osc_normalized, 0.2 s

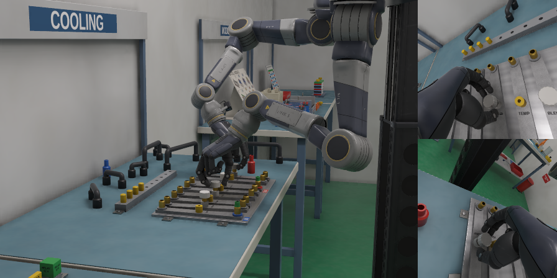R 368 -130 55, 1 1 -100, -83 56 0, 31, tips 15 23 124, 24 70 125, 7 70 125, -10 40 66, -22 40 59. L 419 93 56, 0 1 -100, -98 -18 0, 31, tips 15 -24 124, 24 -70 125, 6 -70 125, -10 -40 66, -22 -39 60. Base. Camera 379 1584 440, 4 -98 -18, -100 -4 0

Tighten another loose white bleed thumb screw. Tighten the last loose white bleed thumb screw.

[0.000, 0.000, 0.000, 0.000, 0.000, 0.000, 0.49, 0.001, 0.023, 0.000, 0.000, -0.028, 0.000, 0.000, -0.032, 0.000, 0.000, 0.000, 0.000, 0.000, 0.000, 0.000, 0.003, -0.003, -0.002, 0.000, 0.000, 0.000, 0.53, -0.004, -0.029, 0.000, 0.000, 0.032, 0.000, 0.000, 0.032, 0.000, 0.000, 0.000, 0.000, 0.000, 0.000, 0.000, 0.000, 0.000, 0.000]
